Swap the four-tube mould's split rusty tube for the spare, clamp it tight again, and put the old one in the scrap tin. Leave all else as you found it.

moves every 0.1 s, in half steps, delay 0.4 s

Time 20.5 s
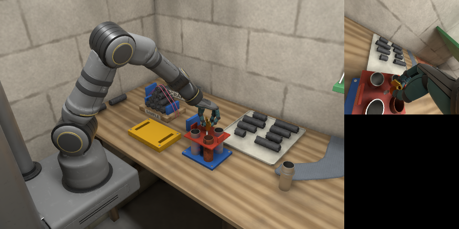C531 R527646474499600500600501506011t512525605i521547606m506550605e464552420

R556512467499548498500
R556534467499546498500m499493497
R555568469500546500500
R553596470500544500500
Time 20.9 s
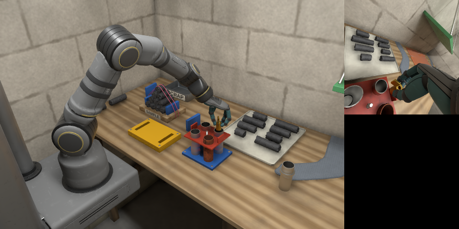C531 R536644469499600500598501479010t512525605i521547606m505550605e467555421

R549612471499542498500
R545614472500538497500
R536600477500530497500e546582523
R525582484502522499500
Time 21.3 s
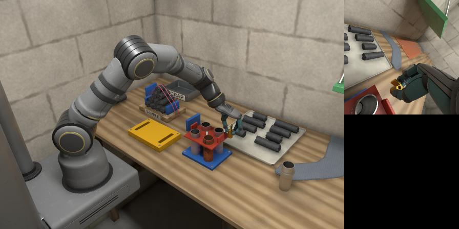C531 R546651464499600500588501452010t513525604i521547606m505550605e476562423

R515560490500514500500
R506544495
R502524499
R500510500
